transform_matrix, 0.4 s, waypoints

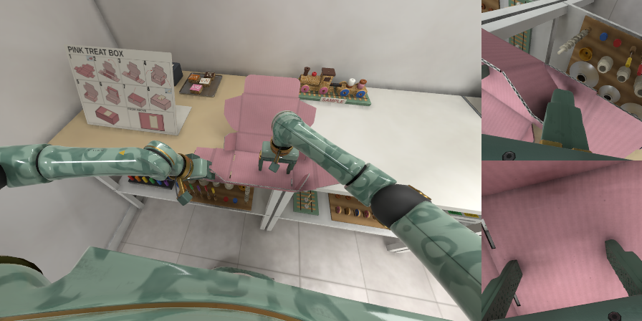R 497 -52 795, 0 0 -100, -3 100 0, 90. L 412 158 827, 36 -39 -85, -3 91 -42, 0. Base. Head 10 55. Camera 147 12 1331, 56 10 -82, 17 -99 0
right matrix: -1.000 -0.031 -0.002 0.497 -0.031 1.000 -0.001 -0.052 0.002 -0.001 -1.000 0.795; gripper: 0.090
left matrix: -0.933 -0.026 0.359 0.412 -0.174 0.905 -0.387 0.158 -0.315 -0.424 -0.849 0.827; gripper: 0.000
base: 0.000 0.000 0.000
head: 0.169 0.967

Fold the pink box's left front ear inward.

right matrix: -1.000 -0.030 -0.004 0.497 -0.030 1.000 -0.003 -0.053 0.004 -0.003 -1.000 0.785
left matrix: -0.932 -0.026 0.361 0.438 -0.175 0.906 -0.386 0.117 -0.317 -0.423 -0.849 0.842
base: 0.000 0.000 -0.001
